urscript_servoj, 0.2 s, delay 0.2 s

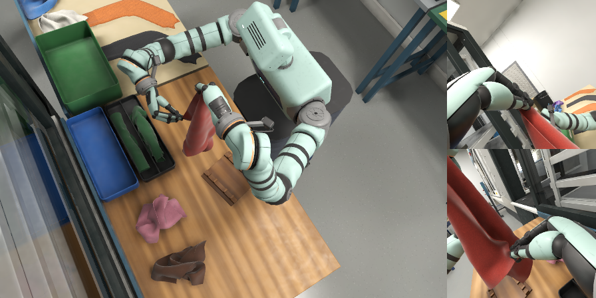R joints 96 33 -21 82 134 -86 70, 550 55 1061, -66 66 -36, 71 71 0, 0, tips 15 38 105, 19 44 106, 6 36 105. L joints 114 54 -7 74 149 -99 26, 512 125 1264, -3 -73 -69, -19 68 -71, 0, tips 11 -40 104, 18 -39 104, 3 -42 107. Torso joints 73. Base. Camera 741 506 1938, -27 -31 -91, -87 49 8
servoj([1.6672, 0.5817, -0.3746, 1.4336, 2.3374, -1.4948, 1.2191]) # right
rq_move(255) # right
set_thumb([0.015, 0.038, 0.105]) # right
set_index([0.019, 0.044, 0.106]) # right
set_middle([0.006, 0.036, 0.105]) # right
servoj([1.9833, 0.9485, -0.1174, 1.2991, 2.6021, -1.7320, 0.4532]) # left
rq_move(255) # left
set_thumb([0.011, -0.040, 0.104]) # left
set_index([0.018, -0.039, 0.104]) # left
set_middle([0.003, -0.042, 0.107]) # left
set_torso([0.073])
set_base([0.000, 0.000, 0.0000])

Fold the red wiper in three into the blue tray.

servoj([1.6942, 0.6860, -0.3906, 1.4924, 2.2849, -1.5208, 1.2750]) # right
set_thumb([0.015, 0.063, 0.094]) # right
set_index([0.015, 0.025, 0.097]) # right
set_middle([0.004, 0.031, 0.101]) # right
servoj([1.9525, 0.9577, -0.1194, 1.3476, 2.5191, -1.6778, 0.4561]) # left
set_thumb([0.015, -0.062, 0.095]) # left
set_index([0.015, -0.025, 0.098]) # left
set_middle([0.004, -0.031, 0.101]) # left
set_base([0.000, 0.000, -0.0001])
